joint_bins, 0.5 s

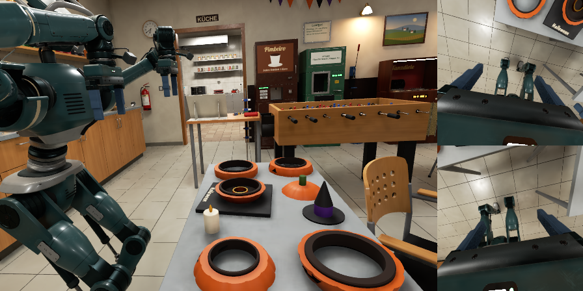R joints 119 52 -88 129 -61 98 -101, 305 -176 297, 0 0 -100, 0 -100 0, 110. L joints 122 39 -94 106 -62 98 -112, 393 139 333, 0 0 -100, 0 -100 0, 110. Torso joints 359. Base. Camera 647 -815 350, -8 97 -24, 100 7 -6

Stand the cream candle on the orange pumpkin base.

127 129 127 127 127 128 126 255 127 127 128 126 128 128 127 255 128 144 121 128
